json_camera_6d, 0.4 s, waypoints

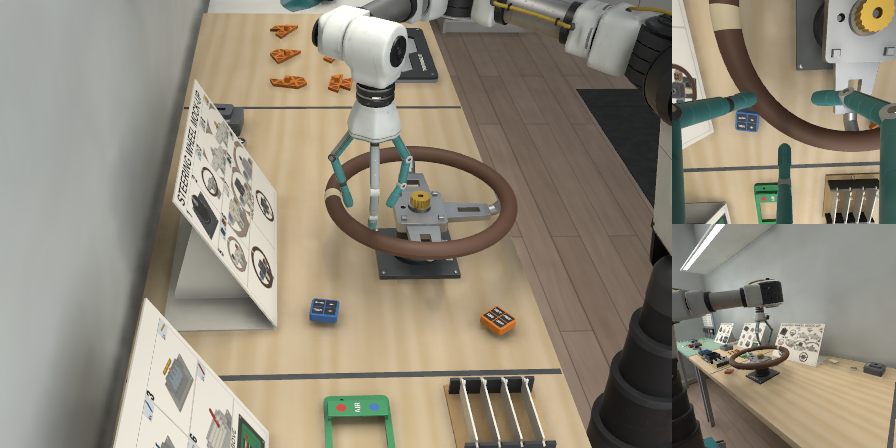R 58 -27 1398, -1 82 58, 87 29 -39, 67, tips 0 -40 199, 35 19 199, -35 21 200. Base. Camera 957, 2 -82 -58
{"arm": {"position": [0.058, -0.027, 1.398], "rotation": [0.485, -0.499, 0.718, 0.874, 0.287, -0.391], "gripper": 0.067, "thumb": [0.000, -0.040, 0.199], "index": [0.035, 0.019, 0.199], "middle": [-0.035, 0.021, 0.200]}, "base": [0.000, 0.000, 0.000]}

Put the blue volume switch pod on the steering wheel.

{"arm": {"position": [-0.011, 0.040, 1.353], "rotation": [-0.076, -0.571, 0.818, 0.997, -0.025, 0.075], "gripper": 0.068, "thumb": [0.000, -0.041, 0.200], "index": [0.035, 0.020, 0.199], "middle": [-0.035, 0.021, 0.200]}, "base": [0.000, 0.000, 0.000]}
